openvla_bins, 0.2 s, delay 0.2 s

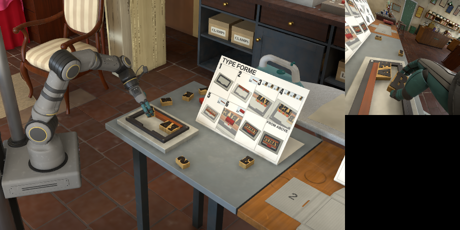R -93 -18 1799, 42 71 56, 22 52 -83, 45, tips 12 9 104, 17 67 105, 3 67 106. Base. Camera 1044, 0 -84 -53

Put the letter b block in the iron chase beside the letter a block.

128 128 128 128 128 128 95 128 128 128 128 128 128 128 128 128 123 158 112
